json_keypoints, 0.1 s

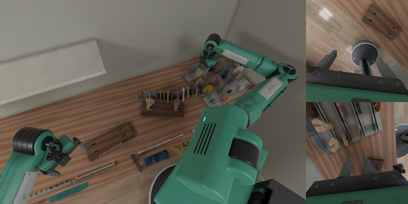R 342 -596 245, -1 0 -100, -80 61 1, 30. L 477 252 380, -1 0 -100, 0 -100 0, 110. Base. Camera 122 159 994, 37 -41 -83, -78 -62 -4
{"right": {"points": [343.4, -595.9, 364.7, 361.4, -611.0, 244.5, 321.8, -580.8, 245.0]}, "left": {"points": [478.2, 252.7, 500.3, 477.0, 187.3, 380.6, 477.0, 317.3, 380.1]}, "base": [0.0, 0.0, 0.000]}

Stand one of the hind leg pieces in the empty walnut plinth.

{"right": {"points": [374.2, -634.2, 349.9, 389.3, -646.8, 229.8, 356.7, -622.1, 230.1]}, "left": {"points": [478.1, 252.6, 500.5, 476.9, 187.1, 380.8, 476.9, 317.1, 380.2]}, "base": [0.0, 0.0, 0.001]}
